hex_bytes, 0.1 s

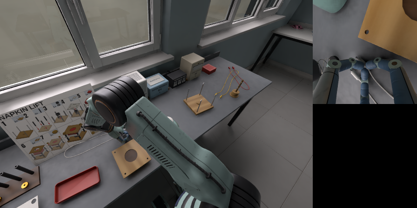R -172 712 399, 48 85 21, -77 53 -35, 7, tips 0 -11 131, 10 6 132, -10 5 132. Base. Camera 720, 0 74 68, 100 0 0

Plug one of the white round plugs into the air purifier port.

800800800800800800FFF800800800800800800800800800800800800
